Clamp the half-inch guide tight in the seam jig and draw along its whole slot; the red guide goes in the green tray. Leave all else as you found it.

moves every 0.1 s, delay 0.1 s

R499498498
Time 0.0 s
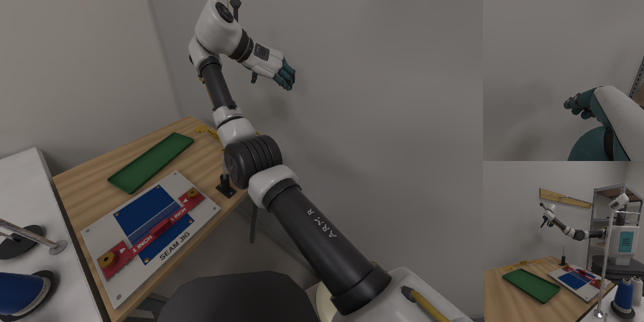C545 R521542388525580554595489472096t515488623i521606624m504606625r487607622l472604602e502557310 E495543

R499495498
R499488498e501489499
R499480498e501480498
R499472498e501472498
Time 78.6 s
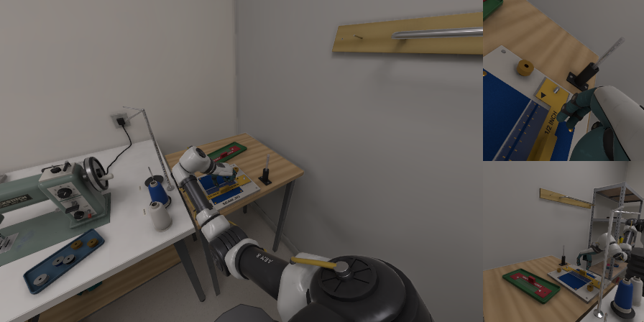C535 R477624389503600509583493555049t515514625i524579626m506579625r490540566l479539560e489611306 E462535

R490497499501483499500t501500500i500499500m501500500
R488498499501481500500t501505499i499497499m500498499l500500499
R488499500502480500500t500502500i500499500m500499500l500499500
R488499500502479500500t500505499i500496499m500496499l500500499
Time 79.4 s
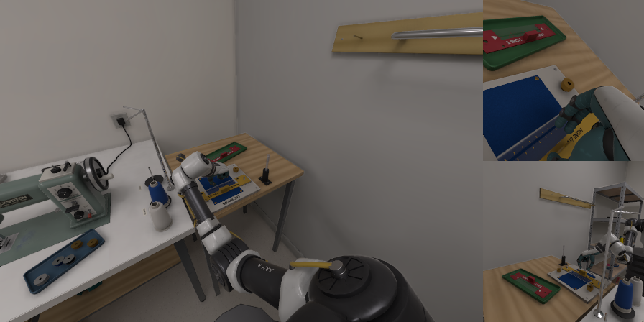C535 R468623390498599513546489588031t515525623i524571625m506571624r490540564l479539558e491617300 E462535

R488498500501479499500
R488499500502479499500
R488498500502479500500
R488498500501480500500
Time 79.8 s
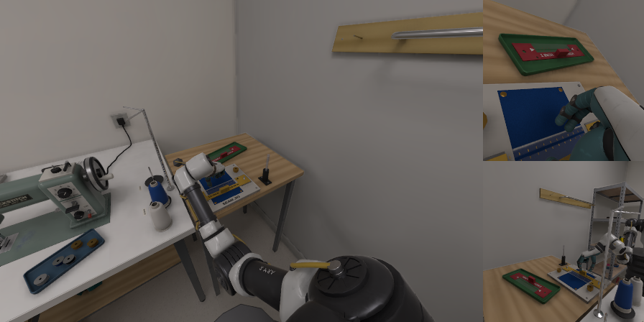C535 R463623390496599513519488597039t515520624i524574626m507574625r490540566l479539560e493619299 E462535

R488498500500480499500
R488499500500480499500
R488498500500480499500
R488498500500480499500
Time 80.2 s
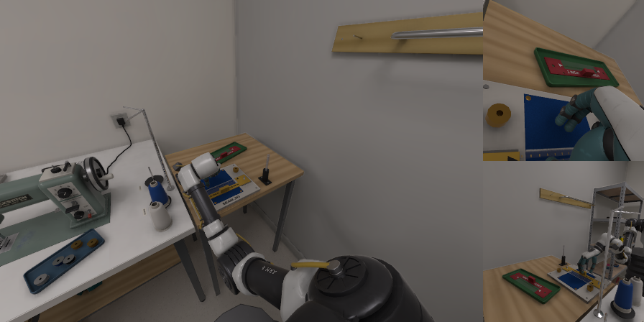C535 R458623391493599512490487599039t515520624i524574626m507574625r490540566l479539560e495619300 E462535

R487498500500479498500
R487498500500479498500
R488498500499480498500
R488498500499480498500
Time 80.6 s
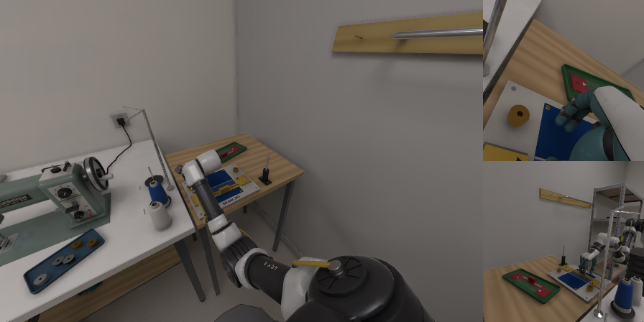C535 R453623391493599510463488592039t515520624i524574626m507574625r490540566l479539560e497618303 E462535

R488498501499480498500
R487498500499480497500
R487498500499480497500
R487498500498480497500
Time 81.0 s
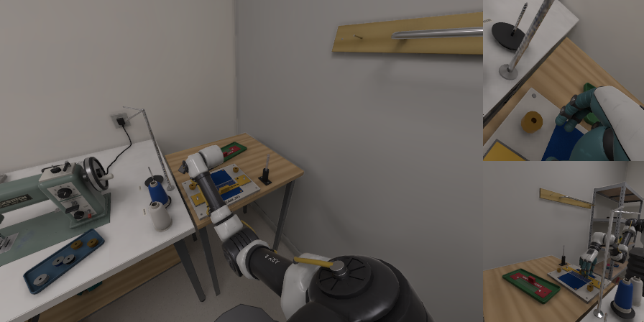C535 R448623392494600506438491578039t515520624i524574626m507574625r490540566l479539560e498615308 E462535

R488498500498480498500
R488497500499480498500
R488499500499479497500
R487499500499480497500
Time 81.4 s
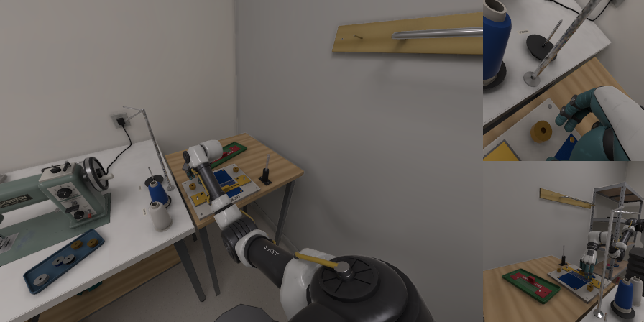C535 R444623392496600503419496558039t515520624i524574626m507574625r490540566l479539560e497609314 E462535

R488501500499481498500
R489504500499484498500
R493508499499488499500
R496511499
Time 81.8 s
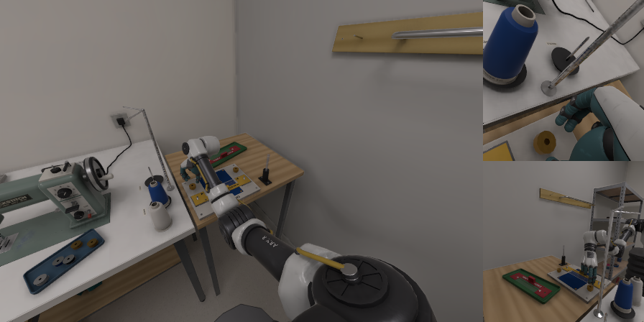C535 R439625393500600500406500533039t515520624i524574626m507574625r490540566l479539560e494600319 E462535

R499510499500498500500
hold
R500499498
hold
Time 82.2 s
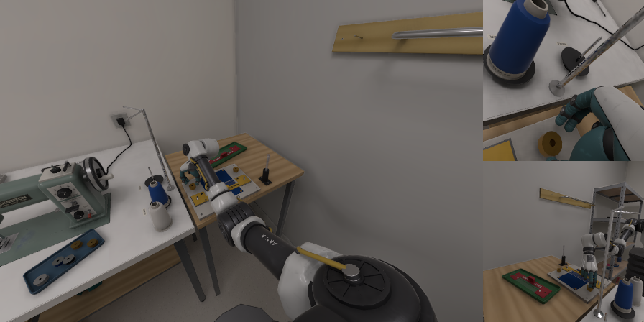C535 R438629393500600500404500529039t515520624i524574626m507574625r490540566l479539560e494601319 E462535

hold
R499504499
R499510499
R499514498
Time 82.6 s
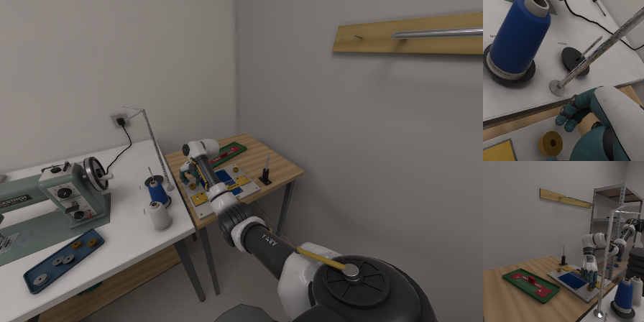C535 R438630393500600500404500529039t515520624i524574626m507574625r490540566l479539560e494601319 E462535

R500512498
R500507498
hold
hold
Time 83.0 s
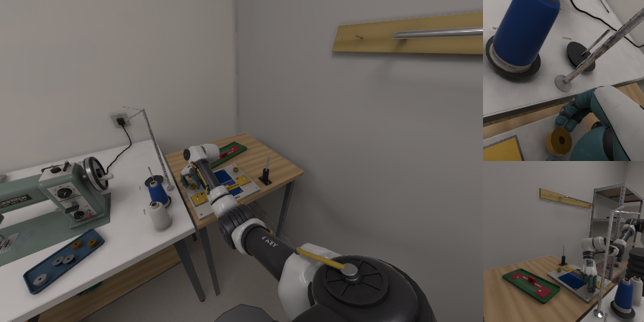C535 R438635393500600500404500529039t515520624i524574626m507574625r490540566l479539560e494602318 E462535

hold
R500498499t500506500i500494500m500495500
hold
Ri500494500m500495500
Rt500504500i500494500m500495500
Rt500499500i500498500m500495500
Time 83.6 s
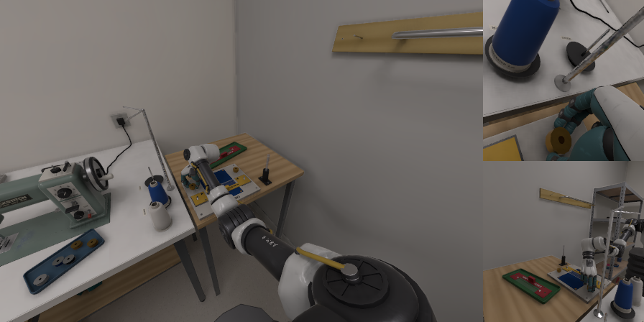C535 R438635393500600500404500529029t515525624i524569626m506569625r490540566l479539560e494602318 E462535

Rt500502499i500498499m500499499
Rt501509498i499496499m500498499r500501499l500500499
Rt501516496i499493498m500496498r500500497l501500497
Rt501517496i499492498m499493498
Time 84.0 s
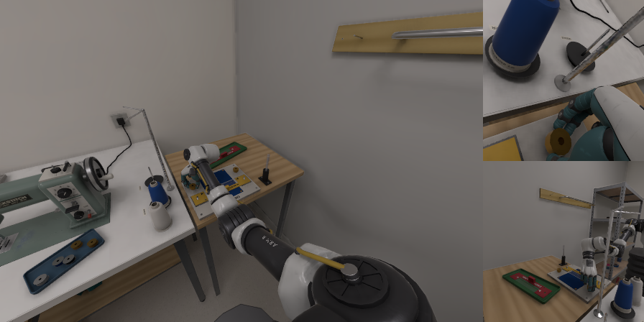C535 R438635393500600500404500529028t515525624i524567625m507568625r490540566l479539559e494602318 E462535

R500496498i499491498m499492497r500500497l501501497
R500490498r500500497l501500498
R500483497501499500500t502515496r500500497l500500498
R503482492501494500500r500500497l500500498
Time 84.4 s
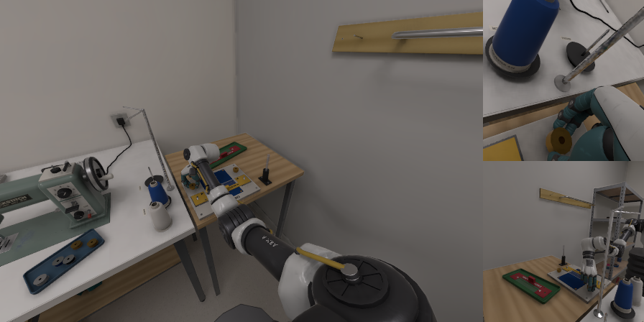C535 R438634393500600500404500529025t515526624i524566626m506567625r490540562l479540556e494602318 E462535

R507486484500488500500
R511493479500484500500r500501497l500501498
R512496478500482500500
R513497478500482500500
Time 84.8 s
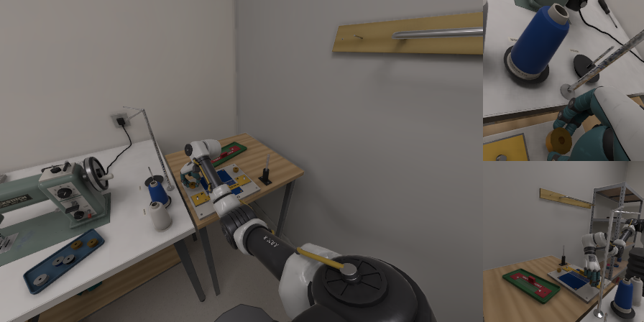C535 R440629389500600501401500516025t515526624i524566626m506567625r491540559l479540553e497604318 E462535

R512497477500482500500r499501499l500501498
R511497478499482500500
R510498480499484500500
R507499485500488500500m500493498r500501499
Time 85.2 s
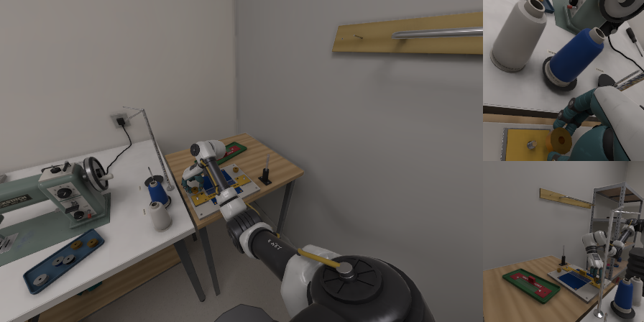C535 R445629380500600501400500491025t515526624i524566626m506567625r490541557l478541551e501607318 E462535

R505501489500492500500
R502500493
R501498497499498500500
hold
